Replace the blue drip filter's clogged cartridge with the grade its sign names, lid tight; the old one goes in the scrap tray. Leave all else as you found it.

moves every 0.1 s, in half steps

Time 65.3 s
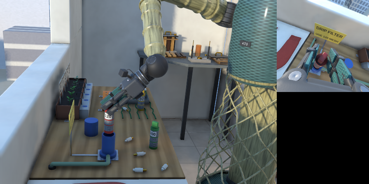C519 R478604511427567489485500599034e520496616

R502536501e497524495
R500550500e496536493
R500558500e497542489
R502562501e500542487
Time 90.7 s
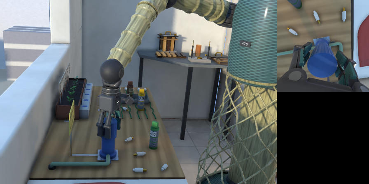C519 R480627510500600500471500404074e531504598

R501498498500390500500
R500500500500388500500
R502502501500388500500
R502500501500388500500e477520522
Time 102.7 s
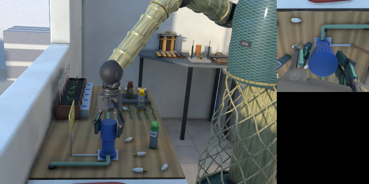C519 R480628510500600501402500521074e545502584

hold
R500498500500490500500
R500498500500450500500e480498519
R500500500500410500500
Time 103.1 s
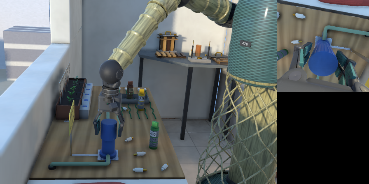C519 R480628510500600501400500497074e544501586

R500500500500392500500
R501500498500390500500
R502500499500392500500
R502500499500402500500
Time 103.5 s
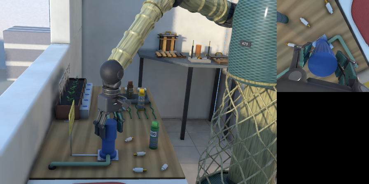C519 R480628510499600500433500426074e538502591

R500500500501440498500
hold
R502500501500498500500
R502498501500500500471
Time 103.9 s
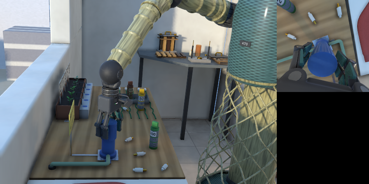C519 R480628510500600500447500415074e536503593

R502498501
R500500500
hold
R500502500500512500500
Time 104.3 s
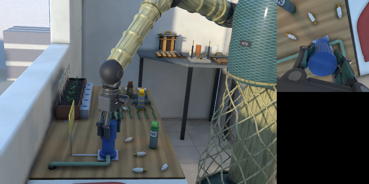C519 R480628510500600500447500415058e536503593

R500502500500550500500e508498494
R500502500500588500500
R499502502499604502500
R499502502499602502500
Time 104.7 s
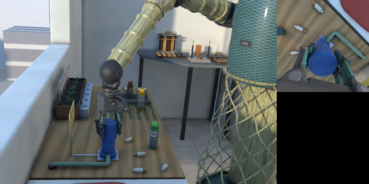C519 R480628510500600500407500463058e539502590

R499502502500586500500
R501502502500566500500e517498486
R501502502502558501500
R501502502502550501500
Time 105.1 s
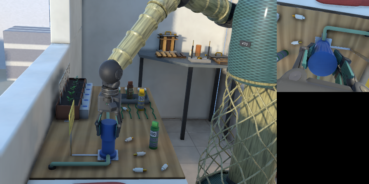C519 R480628510500600500401500512058e544502586

R501500502500530500500
hold
hold
R501500502502500501516
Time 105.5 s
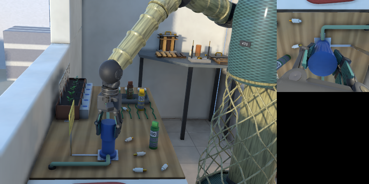C519 R480628510500600500402500521058e545501585

hold
hold
hold
R500500500500488500500
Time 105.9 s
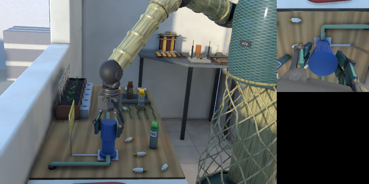C519 R480628510500600500402500520074e545502585

R500500500500448500500
R501500498500410500500e472502525
R502500499500392500500
R500500500500388500500
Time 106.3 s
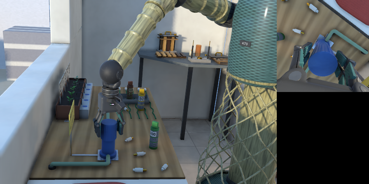C519 R480628510500600500410500457074e540502589

R502500501500388500500
R502498499500388500500
R502500499501388498500e470512531
R500500500501388498500
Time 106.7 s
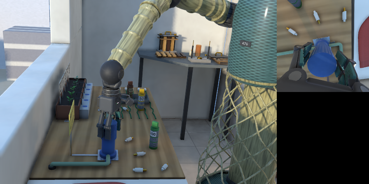C519 R480628510500600500472500404074e535503594

R498500501500388500500
R501498498500400500500
R502500499500440500500
hold
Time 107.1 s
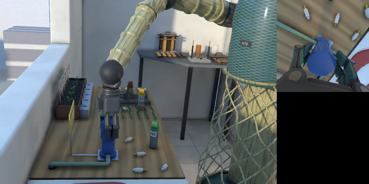C519 R480628510500600500529500404074e531506598

R502500501500498500500
R500500500500500500471
R500498500
hold
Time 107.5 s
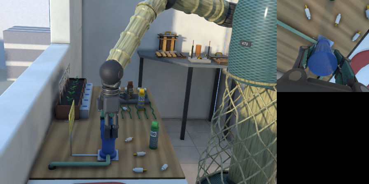C519 R480628511500600500529500404057e531506598

hold
R502500499500510500500
R502500499500550500500e507498492
R502500499498592499500
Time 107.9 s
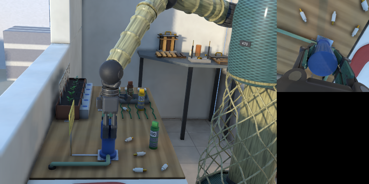C519 R480628511500600500505500400057e531505598

R502500499498610499500
R502500499500612500500
R502500499500614500500e525490478
R502500499499616502500
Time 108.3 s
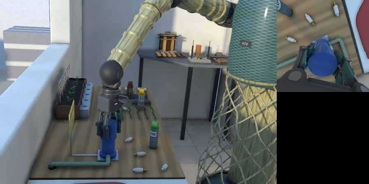C519 R480628510500600500432500427059e536503592

R500500500500618500500
R500500500498612499500
R500500500500594500500
R501500502500574500500e516496488
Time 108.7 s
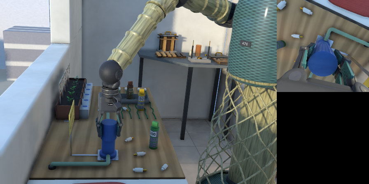C519 R480628510501600500401501489058e542502587

R500500500499564502500
R500500500499560502500
R499500498500536500500
R500500500502514501500
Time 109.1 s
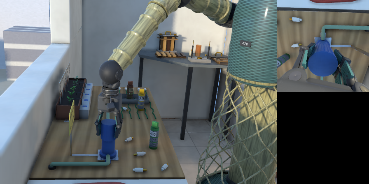C519 R480628510500600500402500519057e544502585

R500500500500506500500
hold
R500500500500504500533
hold
